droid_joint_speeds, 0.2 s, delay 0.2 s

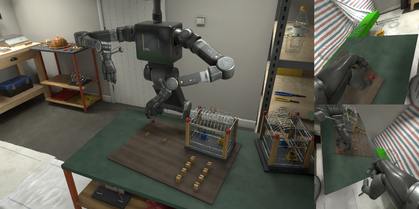R joints 88 47 -90 122 -108 56 -152, 399 -69 224, 0 0 -100, 61 79 0, 4, tips 17 33 106, 18 61 108, 6 43 74, -10 40 66, -22 39 59. L joints 43 64 -74 122 41 -42 39, 370 178 54, -4 -12 -99, -86 51 -3, 28, tips 15 -25 124, 24 -68 125, 7 -68 126, -10 -40 66, -21 -40 59. Torso joints 388. Base. Camera 1352 854 757, -74 -48 -47, -53 85 -4

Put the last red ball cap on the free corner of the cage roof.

[0.00, 0.00, 0.00, 0.00, 0.00, 0.00, 0.00, 0.96, 0.000, 0.000, 0.000, 0.000, 0.000, 0.000, 0.000, 0.000, 0.000, 0.000, 0.000, 0.000, 0.000, 0.000, 0.000, -0.03, 0.01, -0.01, -0.01, -0.03, 0.03, 0.01, 0.71, 0.000, 0.000, 0.000, 0.000, 0.000, 0.000, 0.000, 0.000, 0.000, 0.000, 0.000, 0.000, 0.000, 0.000, 0.000, 0.000, 0.000, 0.000, 0.00]
